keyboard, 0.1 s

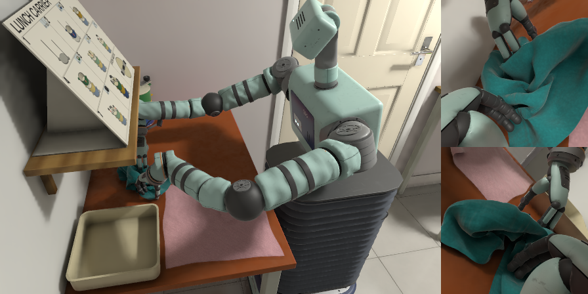R -271 740 882, 0 100 -1, 12 -1 -99, 40, tips 13 13 105, 18 65 105, 3 65 105. L -225 741 741, 0 100 0, 85 0 -52, 39, tips 12 -13 104, 18 -65 105, 4 -65 105. Base. Camera 753, 1 59 80, 100 -1 0

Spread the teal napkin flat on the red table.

R> thumb 0 2 0 index 0 -1 0 middle 0 -2 0 L> index 0 2 1 middle 0 2 1
